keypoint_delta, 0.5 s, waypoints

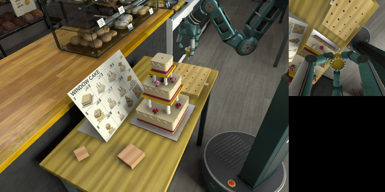R 175 508 899, 0 100 0, 93 0 -38, 26, tips 0 -19 152, 19 11 152, -19 11 152. Base. Camera 782, -5 65 76, 100 7 0

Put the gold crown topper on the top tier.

R399399406511501490487501507t500507497i490494495m510494496 B500500500
